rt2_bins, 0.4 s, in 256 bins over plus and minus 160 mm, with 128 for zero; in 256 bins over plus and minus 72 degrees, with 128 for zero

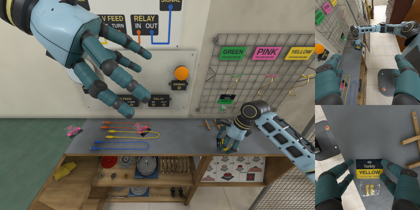R 494 -315 17, 6 17 -98, 94 -33 0, 57, tips 19 -37 131, 19 37 131, -19 36 130, -19 -41 131. L 333 34 428, 8 -77 -63, -100 -2 -9, 112, tips 19 66 131, 19 -66 131, -19 -66 131, -19 66 131. Base. Head 0 37. Camera 139 1 516, 80 0 -61, 0 -100 0

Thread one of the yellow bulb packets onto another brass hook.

0 128 128 126 119 131 127 147 128 132 128 128 124 128 128 123 129 128 138 128 128 128 128 128 128 128 0 128 128 128 128 128 128 128 128 128 128 128 128 128 128 128 128 128
